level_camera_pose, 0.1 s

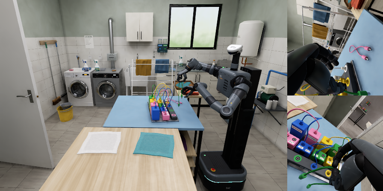R 367 438 1593, -1 100 -1, -100 -1 7, 0, tips 18 36 108, 24 51 109, 6 45 63, -14 43 56. L 424 583 1629, -64 76 12, 13 26 -96, 44, tips 16 -17 124, 26 -77 125, 6 -77 125, -15 -78 121. Base. Camera 736, 0 34 94, 100 0 0
R592609648499600499400499507000t500500500i500500500m500500500r500500500 L606646657436576512513526404044t500500500i500500500m500500500r500500500 B500500500

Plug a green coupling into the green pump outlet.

Rt502515491i499485489
